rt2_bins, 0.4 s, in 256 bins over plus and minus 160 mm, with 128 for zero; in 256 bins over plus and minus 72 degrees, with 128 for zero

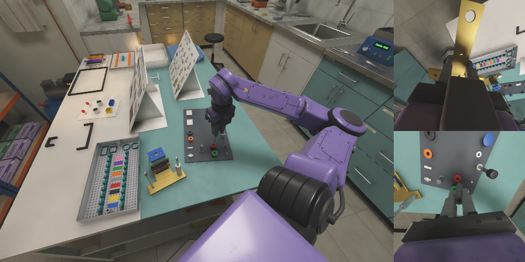R 369 -376 135, -1 -1 -100, -17 -99 1, 18. L 520 318 317, 0 0 -100, 51 -86 0, 34. Base. Head -40 49. Camera 110 -51 600, 51 -42 -75, -64 -77 0

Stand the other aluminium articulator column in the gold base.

0 151 204 154 128 128 128 219 128 128 128 128 128 128 186 128 128 128 128 128
